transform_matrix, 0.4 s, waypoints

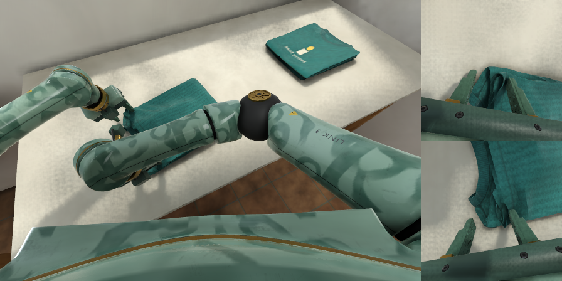R 316 175 833, 29 0 -96, 48 -86 15, 58. L 521 287 833, 34 -7 -94, 47 -85 24, 52. Base. Camera 148 -3 1309, 46 -2 -89, -5 -100 0
right matrix: 0.827 0.483 0.287 0.316 0.505 -0.863 -0.003 0.175 0.246 0.148 -0.958 0.833; gripper: 0.058
left matrix: 0.814 0.470 0.342 0.521 0.521 -0.851 -0.070 0.287 0.258 0.236 -0.937 0.833; gripper: 0.052
base: 0.000 0.000 0.000

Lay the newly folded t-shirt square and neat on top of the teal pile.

right matrix: 0.820 0.485 0.306 0.315 0.517 -0.855 -0.032 0.178 0.246 0.185 -0.952 0.822
left matrix: 0.813 0.469 0.346 0.521 0.521 -0.851 -0.071 0.287 0.261 0.237 -0.936 0.819
